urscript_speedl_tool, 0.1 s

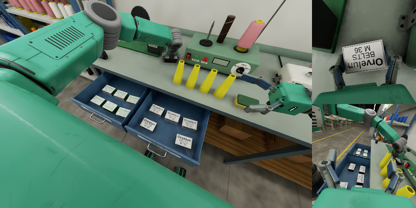R 266 241 212, -94 7 34, 34 1 94, 116. L 103 435 692, 4 82 58, 100 0 -7, 93. Base. Camera 1302, 0 83 56, 100 0 0

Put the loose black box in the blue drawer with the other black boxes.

speedl(in_tool([0.000, 0.000, 0.000, 0.00, 0.00, 0.00]), a=5) # right
rq_move(0) # right
speedl(in_tool([0.043, 0.003, -0.059, -0.10, -0.02, 0.15]), a=5) # left
rq_move(61) # left
set_base([0.000, 0.000, 0.00])
